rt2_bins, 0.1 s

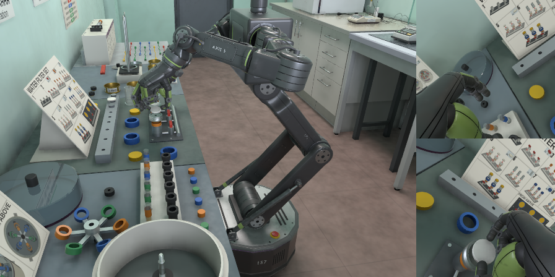R 436 104 890, 1 4 -100, 100 -1 1, 21, tips 16 21 107, 17 70 108, 6 45 65, -10 43 57, -21 41 52. L 443 353 1014, 0 0 -100, -100 1 0, 62, tips 15 -8 124, 24 -85 126, 6 -86 125, -10 -40 66, -22 -39 59. Base. Camera 456 1321 1409, -16 -87 -47, -98 18 1

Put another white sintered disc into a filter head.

0 129 128 125 140 127 128 239 128 128 128 128 128 128 128 128 128 128 128 128 128 128 128 128 128 128 128 128 128 90 128 128 128 128 128 128 128 128 128 128 128 128 128 128 128 128 128 128
